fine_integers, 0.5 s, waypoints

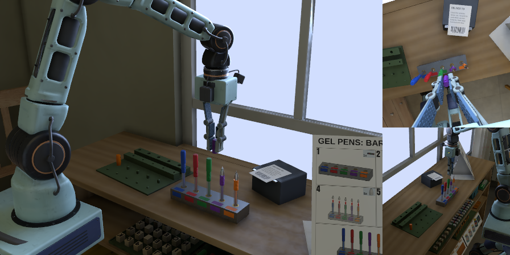R 432 -202 200, 0 1 -100, -5 -100 -1, 13. Camera -509 -759 644, 78 52 -34, 56 -83 -1
43163,-20179,20018,-31346,827,18,1349

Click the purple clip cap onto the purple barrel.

42836,-22697,17317,-31437,831,-4,0
